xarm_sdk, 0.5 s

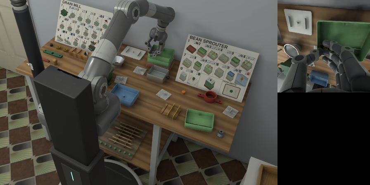R 735 29 126, -7 22 -97, 11 -97 -22, 0, tips 0 -13 174, 30 5 177, 0 5 175, -30 5 177. Base. Camera -669 -622 1282, 63 33 -70, 48 -87 2
arm.set_servo_cartesian([734.9, 29.3, 126.3, -167.2, 2.5, 6.8])
arm.set_gripper_position(0)
arm.move_thumb(0.0, -13.4, 174.5)
arm.move_index(30.3, 5.4, 177.2)
arm.move_middle(0.0, 5.4, 175.5)
arm.move_ring(-30.3, 5.1, 177.3)
base.move(0.0, 0.0, 0.0)

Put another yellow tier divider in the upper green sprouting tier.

arm.set_servo_cartesian([733.8, 29.8, 144.5, -167.3, 2.8, 6.8])
arm.move_thumb(0.0, -8.1, 172.4)
arm.move_index(30.3, 3.4, 176.2)
arm.move_middle(0.0, 5.5, 176.8)
arm.move_ring(-30.3, 3.1, 176.3)
